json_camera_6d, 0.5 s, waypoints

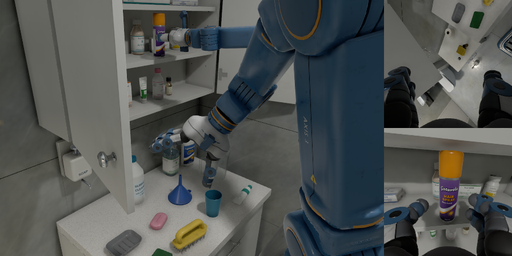R -87 -346 1070, -69 -24 68, 73 -25 64, 63, tips 0 -43 116, 15 42 117, -15 42 117. L -17 74 623, -61 70 38, 78 61 14, 115, tips 0 72 116, 15 -71 117, -15 -71 117. Camera 1704, 3 -92 -40
{"right": {"position": [-0.087, -0.346, 1.070], "rotation": [-0.015, -0.937, -0.349, 0.726, -0.250, 0.640], "gripper": 0.063, "thumb": [0.000, -0.043, 0.116], "index": [0.015, 0.042, 0.117], "middle": [-0.015, 0.042, 0.117]}, "left": {"position": [-0.017, 0.074, 0.623], "rotation": [0.130, -0.386, 0.913, 0.782, 0.606, 0.145], "gripper": 0.115, "thumb": [0.000, 0.072, 0.116], "index": [0.015, -0.071, 0.117], "middle": [-0.015, -0.071, 0.117]}}

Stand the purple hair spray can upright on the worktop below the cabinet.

{"right": {"position": [-0.119, -0.359, 1.101], "rotation": [-0.015, -0.937, -0.348, 0.726, -0.249, 0.641], "gripper": 0.056, "thumb": [0.000, -0.038, 0.116], "index": [0.015, 0.038, 0.117], "middle": [-0.015, 0.038, 0.117]}, "left": {"position": [-0.017, 0.074, 0.623], "rotation": [0.130, -0.386, 0.913, 0.782, 0.606, 0.145], "gripper": 0.115, "thumb": [0.000, 0.072, 0.116], "index": [0.015, -0.071, 0.117], "middle": [-0.015, -0.071, 0.117]}}
